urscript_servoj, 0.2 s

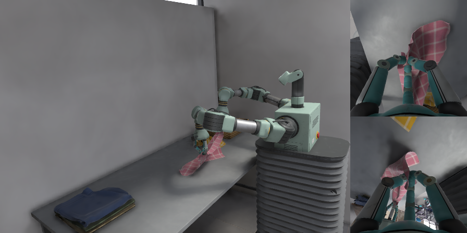R joints 105 21 -89 89 -107 101 37, 527 -25 976, 6 21 -98, -100 1 -6, 0, tips 0 -5 147, 10 3 149, 2 5 144. L joints 118 52 -115 106 -106 100 53, 471 300 918, 0 0 -100, 82 57 0, 1, tips 0 4 146, 9 -8 146, -7 -6 146. Torso joints 253. Base. Camera -325 1475 1492, 62 -75 -24, -78 -62 -8
servoj([1.8345, 0.3724, -1.5537, 1.5545, -1.8603, 1.7643, 0.6543]) # right
rq_move(255) # right
set_thumb([0.000, -0.005, 0.147]) # right
set_index([0.010, 0.003, 0.149]) # right
set_middle([0.002, 0.005, 0.144]) # right
servoj([2.0548, 0.9156, -2.0047, 1.8494, -1.8455, 1.7491, 0.9245]) # left
rq_move(254) # left
set_thumb([0.000, 0.004, 0.146]) # left
set_index([0.009, -0.008, 0.146]) # left
set_middle([-0.007, -0.006, 0.146]) # left
set_torso([0.253])
set_base([0.000, 0.000, 0.0000])

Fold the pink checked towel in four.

servoj([1.8945, 0.3769, -1.5420, 1.5891, -1.8275, 1.8268, 0.6669]) # right
rq_move(155) # right
set_thumb([0.000, 0.031, 0.118]) # right
set_index([-0.034, -0.019, 0.103]) # right
set_middle([0.032, -0.018, 0.108]) # right
servoj([2.1364, 0.9204, -2.0049, 1.8474, -1.8190, 1.8255, 0.8082]) # left
rq_move(172) # left
set_thumb([0.000, -0.028, 0.120]) # left
set_index([-0.028, 0.016, 0.109]) # left
set_middle([0.029, 0.017, 0.109]) # left
set_base([0.000, 0.000, 0.0003])
